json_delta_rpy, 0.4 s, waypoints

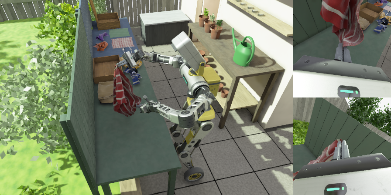R 570 -118 1318, 84 55 4, 37 -61 71, 2. L 472 40 1045, 56 -69 -47, -80 -59 -10, 2. Base. Camera 591 1146 2112, -12 -74 -66, -98 19 -3

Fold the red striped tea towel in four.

{"right": {"position": {"x": 0.0, "y": 0.1, "z": 0.1}, "rotation": {"roll": 0.1, "pitch": 0.0, "yaw": 0.0}, "grip": 0.00}, "left": {"position": {"x": 0.1, "y": 0.1, "z": 0.0}, "rotation": {"roll": 0.0, "pitch": 0.0, "yaw": 0.1}, "grip": 0.00}}
